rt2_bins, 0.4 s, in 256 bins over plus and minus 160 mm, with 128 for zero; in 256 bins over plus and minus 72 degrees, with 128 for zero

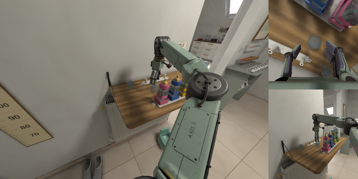R 838 43 88, 0 1 -100, -95 32 0, 78. Base. Camera 240 26 406, 79 24 -57, 29 -96 0

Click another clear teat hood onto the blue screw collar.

0 126 129 104 127 128 130 101 128 128 128
